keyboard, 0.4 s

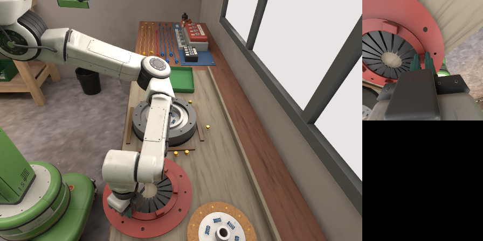R -120 635 273, -2 100 -2, -52 -2 -85, 15. Base. Camera 696, 4 68 73, 100 -6 0

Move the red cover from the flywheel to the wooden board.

> f7 i1 l1 z11
